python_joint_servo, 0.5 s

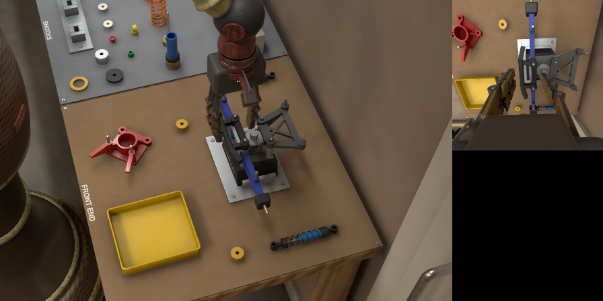R joints 2 25 31 81 0 43 -119, 652 -23 148, 0 0 -100, 89 45 0, 55. Torso joints 340. Camera 738 -822 1191, -7 57 -82, 99 15 2
arm.servo_j([0.039, 0.436, 0.536, 1.415, 0.001, 0.747, -2.076])
arm.gripper.move(0.055)
torso.move(0.340)

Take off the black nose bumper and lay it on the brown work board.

arm.servo_j([0.040, 0.455, 0.549, 1.412, 0.011, 0.714, -2.085])
arm.gripper.move(0.034)
